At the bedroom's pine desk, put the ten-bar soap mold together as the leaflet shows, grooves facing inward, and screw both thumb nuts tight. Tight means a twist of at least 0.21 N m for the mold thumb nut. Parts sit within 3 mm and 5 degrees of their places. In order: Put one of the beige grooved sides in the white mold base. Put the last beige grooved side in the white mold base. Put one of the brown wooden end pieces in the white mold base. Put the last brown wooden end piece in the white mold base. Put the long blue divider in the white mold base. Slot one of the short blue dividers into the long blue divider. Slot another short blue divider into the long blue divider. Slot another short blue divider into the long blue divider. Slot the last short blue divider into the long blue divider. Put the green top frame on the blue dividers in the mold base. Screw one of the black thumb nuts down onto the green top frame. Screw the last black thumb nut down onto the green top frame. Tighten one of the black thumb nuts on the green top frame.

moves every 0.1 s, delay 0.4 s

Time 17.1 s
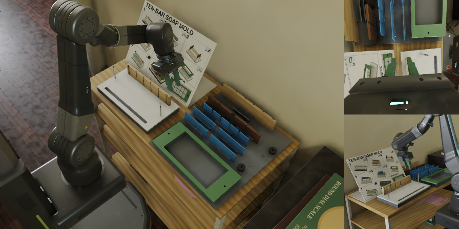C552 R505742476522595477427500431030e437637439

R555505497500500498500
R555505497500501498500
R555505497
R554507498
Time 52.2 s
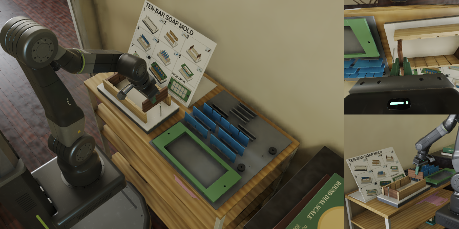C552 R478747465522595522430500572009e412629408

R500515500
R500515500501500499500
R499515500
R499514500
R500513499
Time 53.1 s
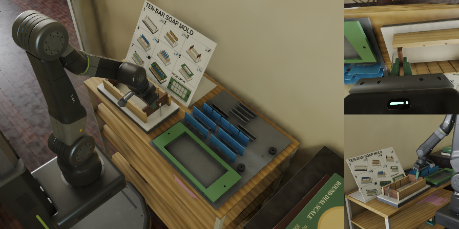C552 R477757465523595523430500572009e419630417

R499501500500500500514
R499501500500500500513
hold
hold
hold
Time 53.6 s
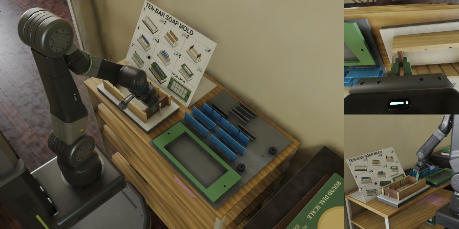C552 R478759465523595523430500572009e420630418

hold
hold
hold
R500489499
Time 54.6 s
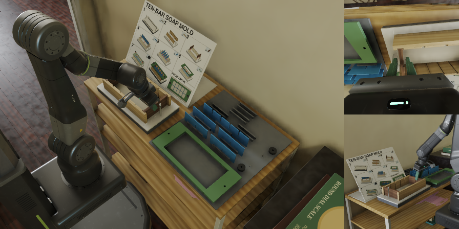C552 R477753463523595522429501570022e413629409

R510494486491486500500
R519497490491485500500
R524499492491484500500
R529501494491483500500
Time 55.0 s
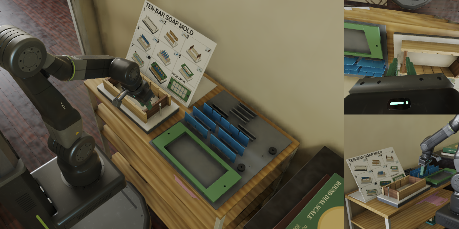C552 R472745454523596516418510556022e405630398

R532501496491483500500
R534502497490484500500
R535503498490484500500
R537504499491484500500
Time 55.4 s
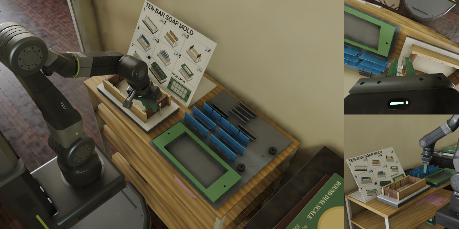C552 R481743450519598509407515533019e411629406

R539503499491484500500
R539504500491484501500
R540504500491484501500
R540504500491484500500
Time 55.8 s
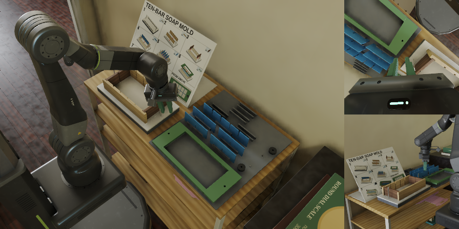C552 R497745449518598499402518506019e424630417

R540504500491484500500
R541504501491484501500
R541504501491484501500
R540505500491483500500
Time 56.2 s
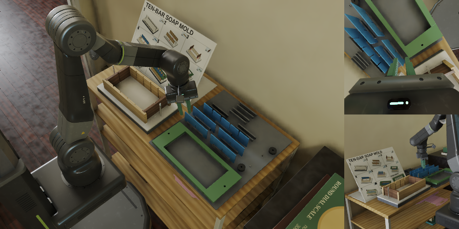C552 R514746449517598490403515480019e439634426

R539506500492484500500
R536508500492486500500
R532510501493487500500
R522513501495491500500
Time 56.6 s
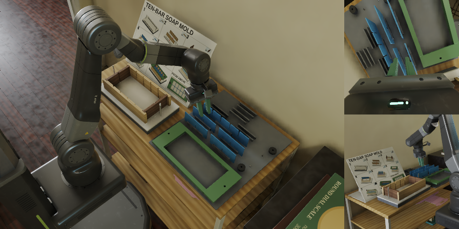C552 R533749449519596481411508454019e453640434

R512514500497495500500
R505509500
hold
hold
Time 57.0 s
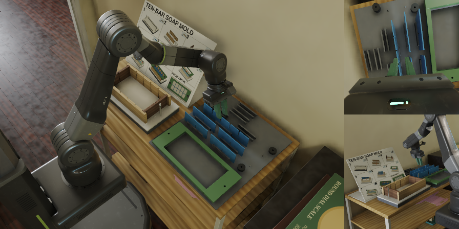C552 R548753450522594475423501436019e464647439

hold
hold
hold
R498499499
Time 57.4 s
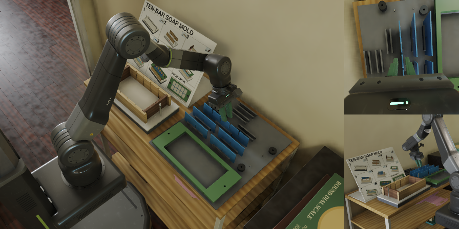C552 R550756450523594474425500434019e466649440

hold
hold
hold
R498508500
R498517500500499500500
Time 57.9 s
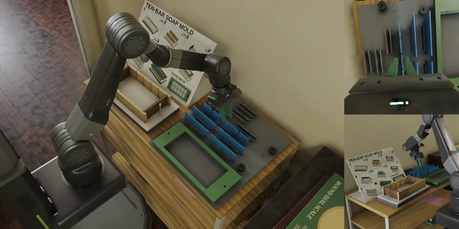C552 R550756449523594474425500434019e465649440

R499519500
R499515500
R498507500
hold
R499499500
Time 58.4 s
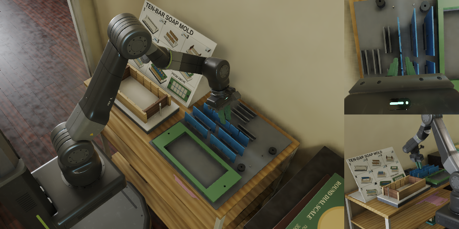C552 R550762450523594474425500434019e468651441

R500500500501500500481
hold
hold
hold
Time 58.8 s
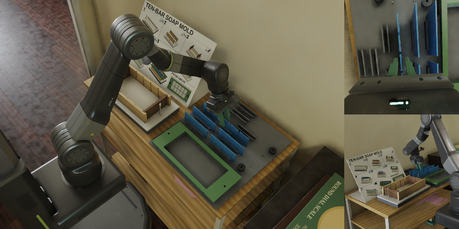C552 R549764450523594474425500434019e468651442

hold
hold
hold
hold
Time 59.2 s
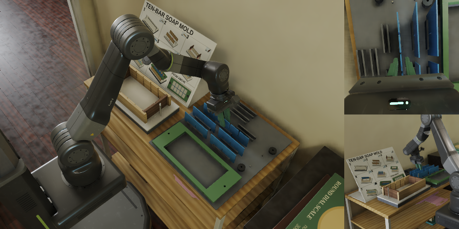C552 R550764450523594475425500434005e469651441

R499488500
R498477500
R494475501
R489479504
R478480509
R467480514
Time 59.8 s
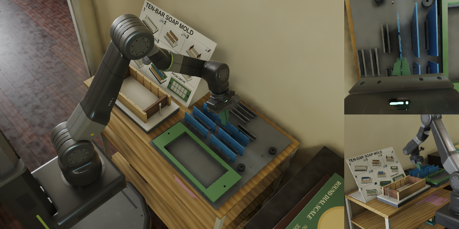C552 R550761450523594475425500434002e466650440

R459480517500499500500
R455482519
R453483520
R453484520501499501500
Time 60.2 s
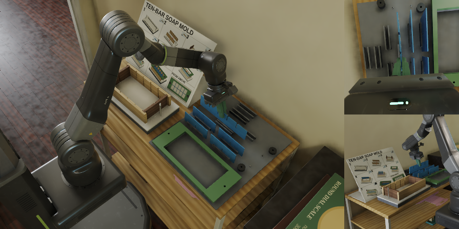C552 R543752453523594475425500434002e457644439

R452484520
R452485520
R452485520500499501500
R452486520
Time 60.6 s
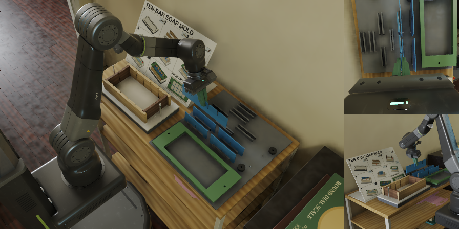C552 R523744461524594475426501433002e442637436

R452487521
R452488521501500501500
R451490521501499501500
R451493520
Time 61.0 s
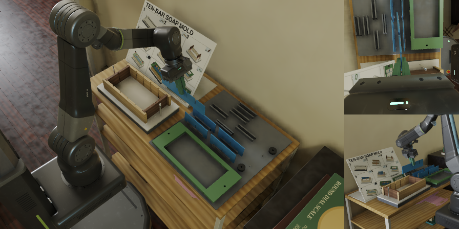C552 R502738470524594476427501431002e429633432

R453498520
R457504519501499502500
R462512517
R469518513
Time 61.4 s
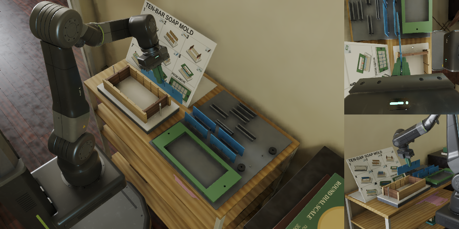C552 R481733479524594477428501431002e420631428

R481520508
R491518504
R497510502
R499503500
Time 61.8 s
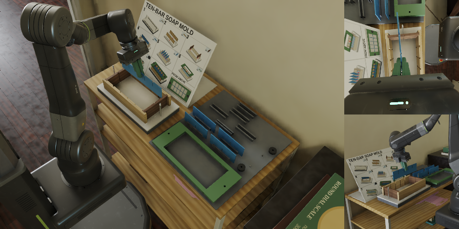C552 R463736487523595477429501430002e417632430

hold
hold
hold
hold
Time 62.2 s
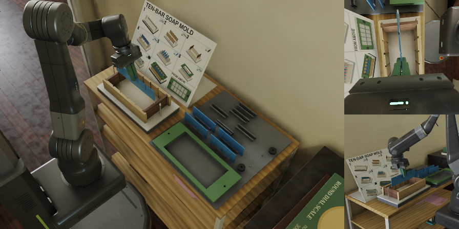C552 R459742489523595478429500430002e417632433

R501500499
hold
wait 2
R501502500
R501505500499500500500
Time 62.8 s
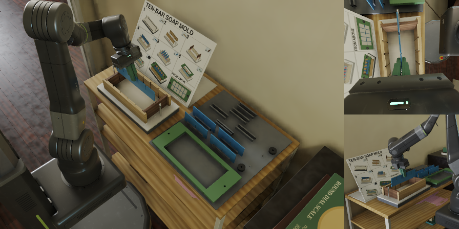C552 R459742488522595478429500430002e417632433

R501506499
R500504499
R501502499
R501501499
R501501498
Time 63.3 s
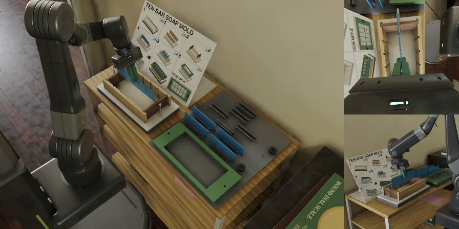C552 R460744489522595477429500430002e417633435

R501501498
R501501499
R500502499500500499500
R499503500499500499500
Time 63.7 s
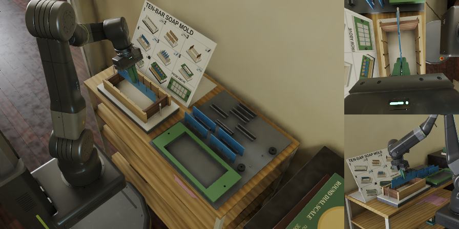C552 R460745488522595477429500430002e418633436

R499503500499500499500
R500501500499500499500
hold
hold
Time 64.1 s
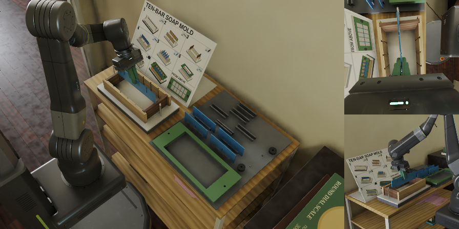C552 R460746488523594476429500430002e418633437

R500506500
R500512500
R500514499
R500514499
